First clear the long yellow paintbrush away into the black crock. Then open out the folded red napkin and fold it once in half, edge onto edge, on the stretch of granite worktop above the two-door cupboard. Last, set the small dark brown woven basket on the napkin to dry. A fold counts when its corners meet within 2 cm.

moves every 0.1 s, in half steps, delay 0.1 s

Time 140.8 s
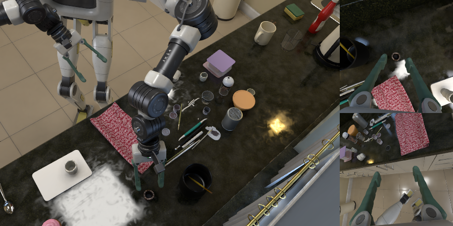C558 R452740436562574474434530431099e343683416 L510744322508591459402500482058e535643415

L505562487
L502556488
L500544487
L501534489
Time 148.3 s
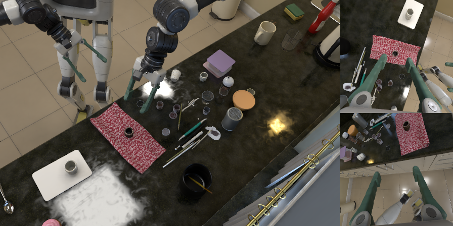C558 R452740436562574474434530431099e343683416 L494719386473591468423500564060e572634456

hold
hold
hold
hold
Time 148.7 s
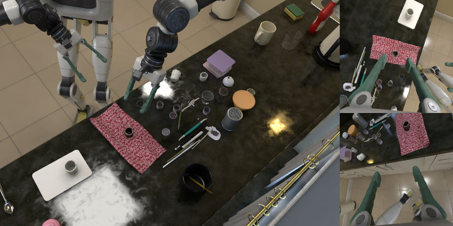C558 R452740436562574474434530431099e343683416 L494719386473591468423500564060e572634456

hold
hold
hold
hold
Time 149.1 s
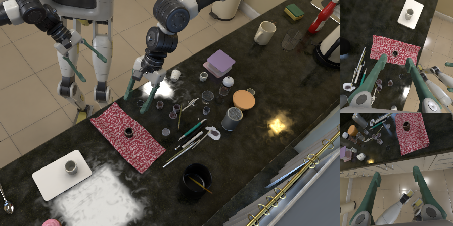C558 R452740436562574474434530431099e343683416 L494719386473591468423500564060e572634456

done
